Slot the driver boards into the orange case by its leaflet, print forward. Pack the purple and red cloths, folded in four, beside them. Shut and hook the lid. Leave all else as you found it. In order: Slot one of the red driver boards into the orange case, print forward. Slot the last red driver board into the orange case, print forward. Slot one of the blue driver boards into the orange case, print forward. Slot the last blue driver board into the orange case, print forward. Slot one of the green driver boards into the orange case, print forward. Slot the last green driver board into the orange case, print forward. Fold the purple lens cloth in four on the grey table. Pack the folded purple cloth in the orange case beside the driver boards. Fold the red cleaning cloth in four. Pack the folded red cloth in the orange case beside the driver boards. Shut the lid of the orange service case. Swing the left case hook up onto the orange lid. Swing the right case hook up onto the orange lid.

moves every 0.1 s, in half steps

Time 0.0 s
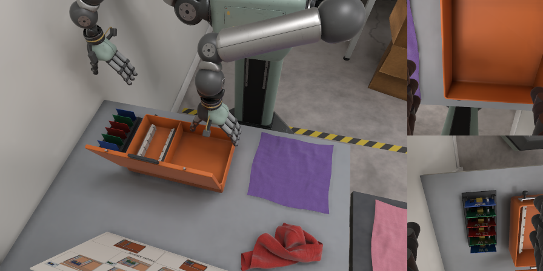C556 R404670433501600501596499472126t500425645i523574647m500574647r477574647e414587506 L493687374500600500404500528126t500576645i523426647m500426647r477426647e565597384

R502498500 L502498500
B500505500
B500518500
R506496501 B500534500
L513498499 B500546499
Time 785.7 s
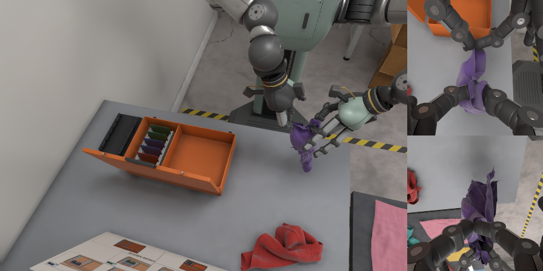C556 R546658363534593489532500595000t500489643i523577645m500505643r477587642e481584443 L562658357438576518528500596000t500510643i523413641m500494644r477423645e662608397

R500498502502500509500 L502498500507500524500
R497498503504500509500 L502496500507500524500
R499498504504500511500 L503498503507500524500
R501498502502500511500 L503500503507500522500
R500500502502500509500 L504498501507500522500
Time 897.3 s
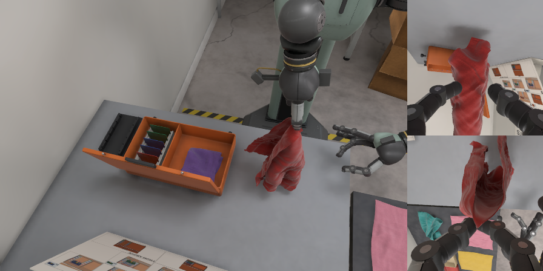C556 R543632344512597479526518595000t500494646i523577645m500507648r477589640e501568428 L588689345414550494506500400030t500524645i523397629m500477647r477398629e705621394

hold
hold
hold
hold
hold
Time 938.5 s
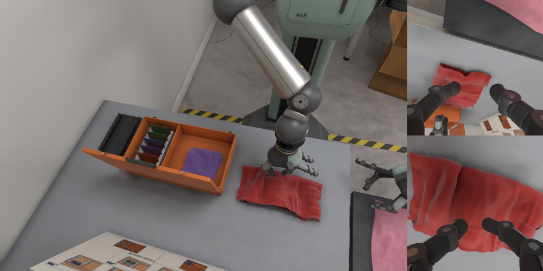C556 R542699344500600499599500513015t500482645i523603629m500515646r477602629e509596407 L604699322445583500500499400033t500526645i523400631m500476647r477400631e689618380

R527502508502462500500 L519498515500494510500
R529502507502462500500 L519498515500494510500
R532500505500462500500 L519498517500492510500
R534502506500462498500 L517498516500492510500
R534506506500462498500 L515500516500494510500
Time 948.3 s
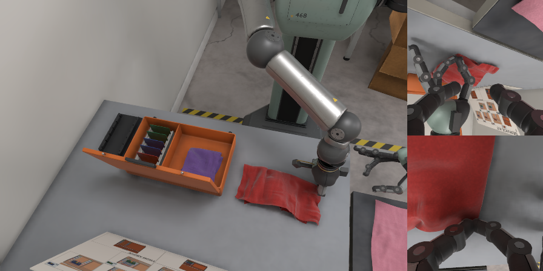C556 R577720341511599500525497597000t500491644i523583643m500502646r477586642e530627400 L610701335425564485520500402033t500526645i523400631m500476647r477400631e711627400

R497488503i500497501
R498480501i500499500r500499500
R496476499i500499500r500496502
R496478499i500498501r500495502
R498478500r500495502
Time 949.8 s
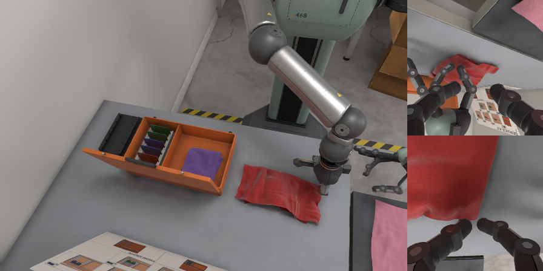C556 R577715341511599502519496598009t500486644i523594636m500512647r477596635e530624400 L610701335425564485520500402033t500526645i523400631m500476647r477400631e711627400

R497522503500494500500i500509493
R499522504t500496500r500504497
R501518504t500499500r500504496
R499510504
R497504503m500499499
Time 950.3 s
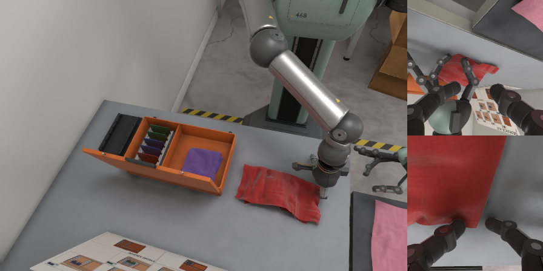C556 R577720341511599502517496599022t500480644i523602629m500519647r477601631e532626400 L610701335425564485520500402033t500526645i523400631m500476647r477400631e711627400

hold
Rt500501501
hold
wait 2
R497504503t500502499m500497499
Rt500508497i500498502m500487496r500497503
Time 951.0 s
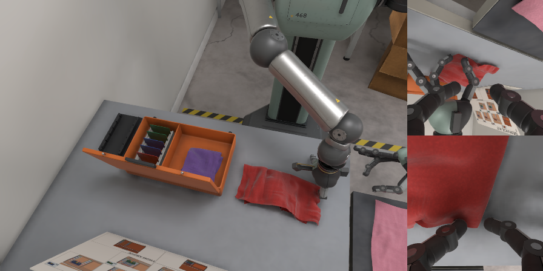C556 R577720340511599501517497599017t500482644i523602629m500517646r477602629e532627400 L610701335425564485520500402033t500526645i523400631m500476647r477400631e711627400

R498504501t500502500i500500499m500498500r500501500
Rm500500501
R497502503t500504499i500499501m500495498r500497502
R497502503t500498501i500502498m500501501r500500499
R498502501t500501501m500499501r500502498
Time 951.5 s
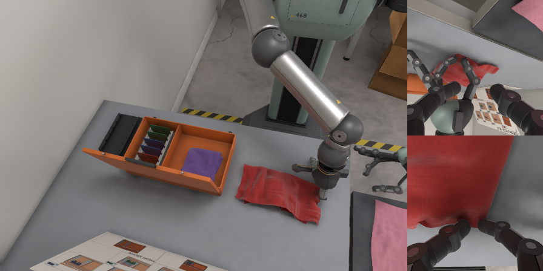C556 R577720339511599502516496599008t500486643i523600632m500511645r477598633e533627400 L610701335425564485520500402033t500526645i523400631m500476647r477400631e711627400

Rt500504499i500502498m500494498r500503497
Rt500511496i500499501m500481491r500501500
Rt500517492i500496503m500474485r500496503
Rt500513494i500494505m500483491r500494504
Rt500509496i500494505m500489495r500494505
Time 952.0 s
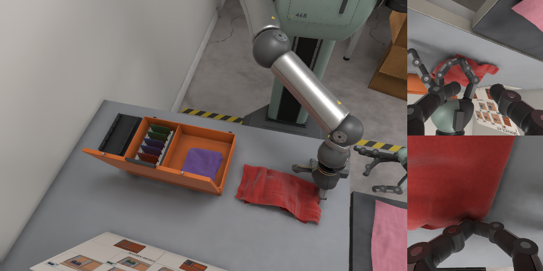C556 R577721339511599502517496599000t500491642i523595636m500503642r477594636e534627400 L610701335425564485520500402033t500526645i523400631m500476647r477400631e711627400

Rt500507498i500493505m500492497r500493504
Rt500506498i500495503m500493498r500495503
R497490503502498500500t500503500i500503498m500498500r500500499
R497482503t500497501i500511492m500506502r500510493
R498480501502500499500t500490502i500512491m500514503r500513490
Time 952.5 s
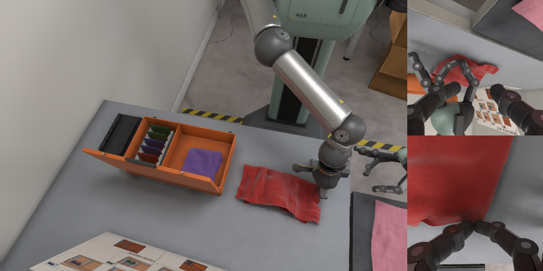C556 R577718339511599503516495599000t500489643i523594637m500506644r477594636e535626400 L610701335425564485520500402033t500526645i523400631m500476647r477400631e711627400

R496482499t500489502i500507494m500514503r500511492
R495488495i500504497
R496492493i500504497
Rt500498500i500504497
Ri500504496
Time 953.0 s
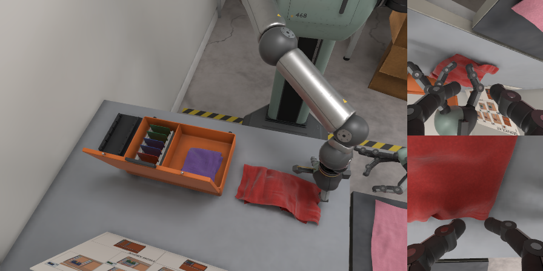C556 R576716337511599504516494599021t500480645i523599632m500519647r477603629e538626401 L610701335425564485520500402033t500526645i523400631m500476647r477400631e711627400

Ri500504497
Ri500504496
Ri500504496
Ri500502498
R499498506
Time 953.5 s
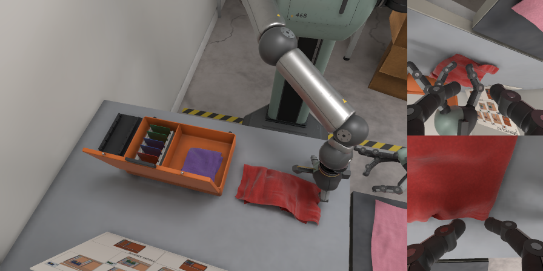C556 R576716337511599504516494599021t500480645i523603629m500519647r477603629e538626401 L610701335425564485520500402033t500526645i523400631m500476647r477400631e711627400

hold
hold
hold
R493504504500506500500
R489512504500510500500
R491518504500508500500
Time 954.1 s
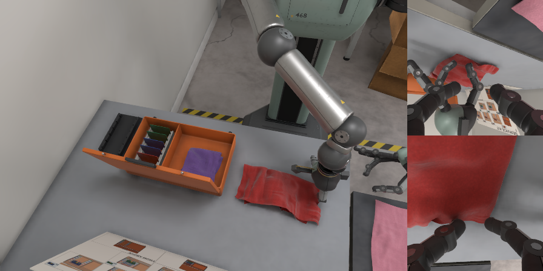C556 R575718337511599504520494598021t500480645i523603629m500519647r477603629e537626401 L610701335425564485520500402033t500526645i523400631m500476647r477400631e711627400

R495518503
hold
R499502506
hold
Rt500498501
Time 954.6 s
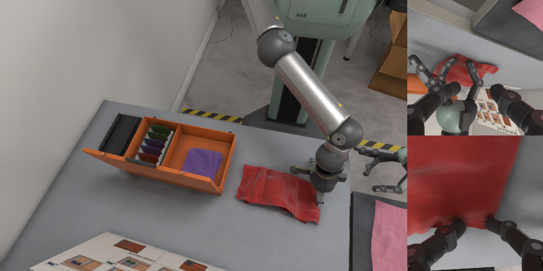C556 R575720337511599503521495598021t500480644i523603629m500519647r477603629e537628401 L610701335425564485520500402033t500526645i523400631m500476647r477400631e711627400

hold
hold
R500502508t500501500m500497499
R500502510t500505499i500497503m500491497r500498501
R501502513t500511496i500494505m500482493r500496504
R501502515t500517493i500494505m500475488r500494505
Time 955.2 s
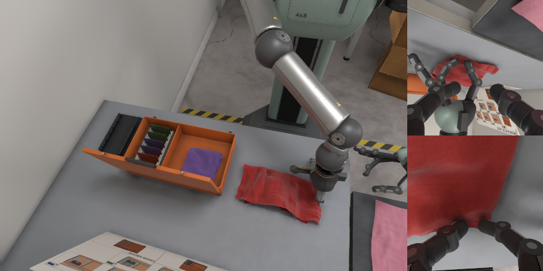C556 R575720338511599503521495598005t500485643i523599632m500508643r477600631e535628401 L610701335425564485520500402033t500526645i523400631m500476647r477400631e711627400

R501502515t500518492i500494505m500477488r500494505
R499500512t500513495i500494505m500486494r500494505
Rt500508498i500494505m500493498r500494505
Rt500505499i500493505m500497500r500493505
Rt500503500m500499501
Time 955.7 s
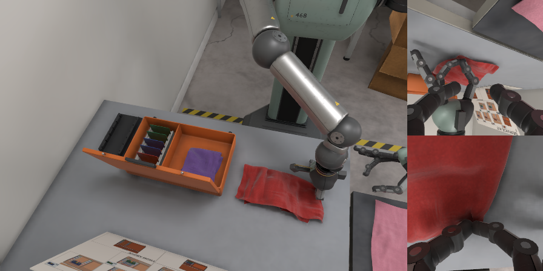C556 R575720339511599503521494598000t500489642i523591639m500503642r477591639e534627400 L610701335425564485520500402033t500526645i523400631m500476647r477400631e711627400

R499500506t500502500m500501502
Rt500501500m500503502r500498501
Rt500500501m500503502r500499500
Rt500499501i500502498m500504502r500502499
Ri500504497r500502498
Rm500503501r500504497
